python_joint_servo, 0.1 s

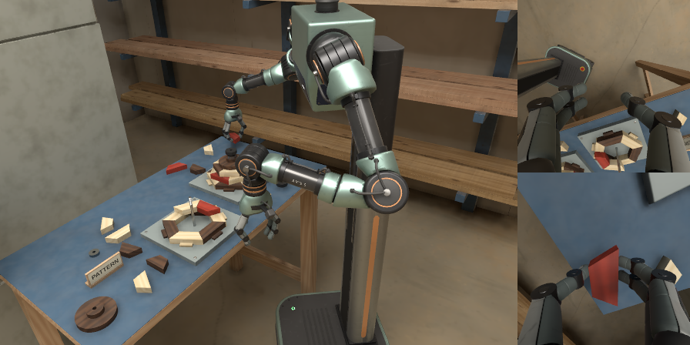R joints -5 51 68 55 -71 -46, 354 -599 64, 0 0 -100, 88 47 0, 36, tips 0 -27 145, 12 26 146, -12 26 146. L joints -23 36 133 33 -103 -132, 291 312 181, 0 0 -100, 91 41 0, 48, tips 0 33 146, 12 -32 147, -12 -32 147. Torso joints 931. Base. Camera 304 1179 883, -3 -87 -50, -100 6 -6
right.servo_j([-0.093, 0.888, 1.191, 0.953, -1.246, -0.796])
right.gripper.move(0.036)
right.move_thumb(0.000, -0.027, 0.145)
right.move_index(0.012, 0.026, 0.146)
right.move_middle(-0.012, 0.026, 0.146)
left.servo_j([-0.394, 0.620, 2.318, 0.580, -1.803, -2.301])
left.gripper.move(0.048)
left.move_thumb(0.000, 0.033, 0.146)
left.move_index(0.012, -0.032, 0.147)
left.move_middle(-0.012, -0.032, 0.147)
torso.move(0.931)
base.move(0.000, 0.000, 0.000)

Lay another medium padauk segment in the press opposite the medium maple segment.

right.servo_j([-0.104, 0.903, 1.211, 0.967, -1.253, -0.783])
right.gripper.move(0.021)
right.move_thumb(0.000, -0.019, 0.143)
right.move_index(0.012, 0.019, 0.144)
right.move_middle(-0.012, 0.018, 0.145)
left.servo_j([-0.393, 0.619, 2.317, 0.580, -1.803, -2.301])
